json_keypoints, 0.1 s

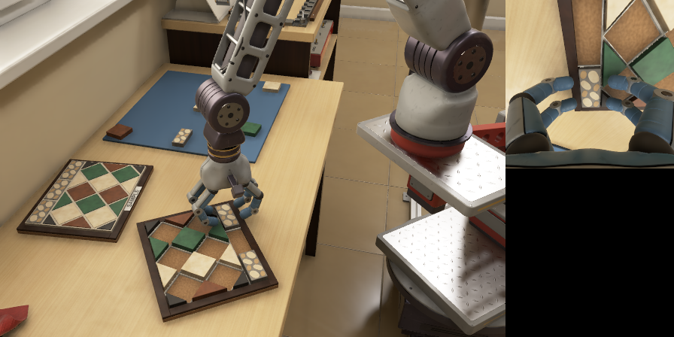R 792 -33 18, 0 0 -100, 99 -12 0, 44, tips 18 -28 130, 18 32 130, -18 32 130, -18 -28 131. Base. Camera 1085 645 670, -37 -72 -59, -89 46 0
{"arm": {"points": [792.2, -32.6, 138.0, 760.1, -29.1, 18.0, 823.8, -37.0, 17.9], "thumb": [18.1, -28.4, 130.5], "index": [18.4, 31.8, 130.2], "middle": [-18.4, 31.8, 130.2], "ring": [-18.4, -27.7, 131.0]}, "base": [0.0, 0.0, 0.000]}

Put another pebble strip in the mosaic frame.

{"arm": {"points": [785.2, -31.1, 139.0, 753.7, -27.7, 19.0, 815.9, -35.4, 18.9], "thumb": [18.1, -28.3, 130.5], "index": [18.4, 29.8, 130.2], "middle": [-18.4, 29.8, 130.2], "ring": [-18.4, -27.6, 130.9]}, "base": [0.0, -0.1, 0.000]}
